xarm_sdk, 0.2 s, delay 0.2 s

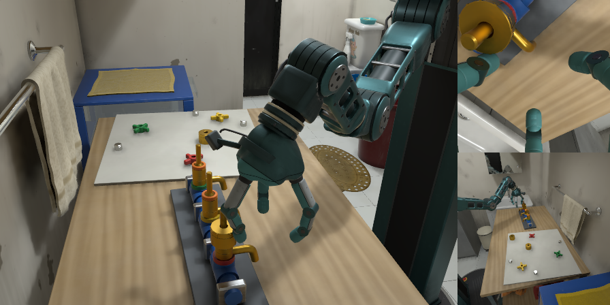R 650 200 119, 0 0 -100, -100 1 0, 76, tips 0 -46 153, 40 23 153, -40 23 152. Base. Camera 969 602 504, -47 -75 -46, -85 53 0
arm.set_servo_cartesian([650.2, 199.8, 118.7, 179.9, -0.1, -90.6])
arm.set_gripper_position(439)
arm.move_thumb(0.0, -46.0, 152.6)
arm.move_index(40.4, 23.3, 152.7)
arm.move_middle(-40.5, 23.4, 152.2)
base.move(0.0, 0.0, 0.0)

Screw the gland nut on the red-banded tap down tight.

arm.set_servo_cartesian([691.0, 190.7, 118.9, 180.1, 0.0, -90.6])
arm.set_gripper_position(424)
arm.move_thumb(0.0, -44.2, 152.6)
arm.move_index(37.4, 22.3, 151.7)
arm.move_middle(-38.5, 22.4, 152.2)
base.move(0.1, 0.0, 0.0)
